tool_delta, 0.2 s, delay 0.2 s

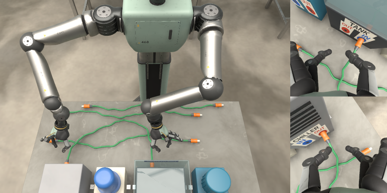R -476 1152 358, -25 86 -45, -88 0 47, 36, tips 0 -28 145, 23 102 129, 0 26 147, -23 99 132. L 81 1153 357, 23 85 -47, -90 1 -43, 36, tips 0 28 145, 23 -102 129, 0 -26 147, -23 -102 129. Base. Camera 1286, -1 86 50, 100 1 0

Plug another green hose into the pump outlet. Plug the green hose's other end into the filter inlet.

R490524489482498528501t500499500i500500500m500500500r500504497 L497454495518497472499t500501499i500500501m500500500r500500501 B500500500
